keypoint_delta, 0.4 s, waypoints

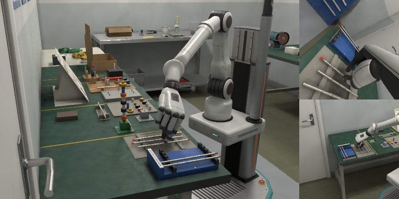R 67 552 1127, -34 94 -11, 23 -3 -97, 2, tips 21 50 176, 23 84 178, 9 62 106, -14 57 94, -30 55 85. Base. Camera 600, 0 33 94, 100 0 0

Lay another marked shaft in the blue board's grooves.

R500523500501500496499500505t500500500i500500500m500499500r500500500l501500499 B500500500
